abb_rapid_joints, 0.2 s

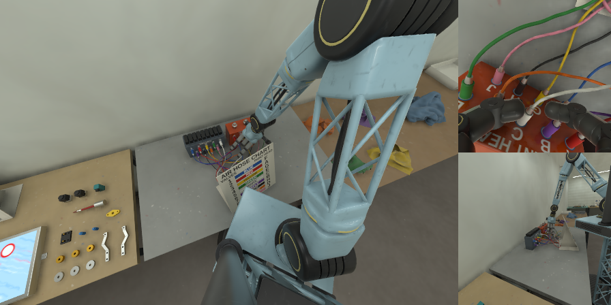R joints -32 31 3 132 -19 2 -106, 506 317 89, 21 17 -96, -92 37 -14, 23, tips 0 -24 157, 30 122 160, 0 22 160, -30 124 157. Torso joints 585. Camera -1 229 866, 42 19 -89, 40 -92 0
MoveAbsJ [-31.9,30.7,3.3,131.9,-19.0,1.6,-105.7], vmax, fine, tool0;
g_MoveTo 23.0;
Set_thumb [0.0,-24.2,157.5];
Set_index [30.3,121.9,159.5];
Set_middle [0.0,22.1,160.1];
Set_ring [-30.3,124.3,157.0];
Set_torso [584.5];

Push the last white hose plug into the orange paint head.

MoveAbsJ [-36.1,28.9,0.4,130.6,-16.6,8.4,-102.3], vmax, fine, tool0;
g_MoveTo 23.1;
Set_thumb [0.0,-25.0,157.4];
Set_index [30.3,125.6,155.9];
Set_middle [0.0,22.2,160.1];
Set_ring [-30.3,124.5,156.8];
